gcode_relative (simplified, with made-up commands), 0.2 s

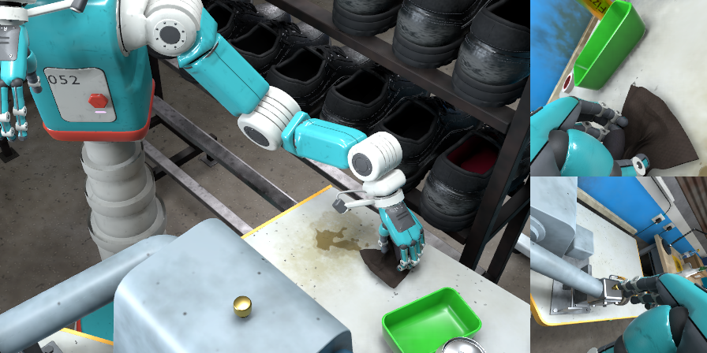R 345 34 1108, 0 0 -100, 100 0 0, 63, tips 10 -8 81, 14 69 82, 3 70 83, -8 70 80, -19 69 68. L 285 485 770, 2 1 -100, -83 -56 -2, 27, tips 10 -12 82, 14 -50 83, 3 -49 82, -8 -45 80, -18 -46 72. Camera 868 286 1550, -69 0 -72, 0 100 1

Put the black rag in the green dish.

T1 G91 G1 X0.1 Y0.4 Z-0.1
T2 G91 G1 X0.0 Y-8.9 Z-0.3 A0.0 B0.0 C0.0 S27.5
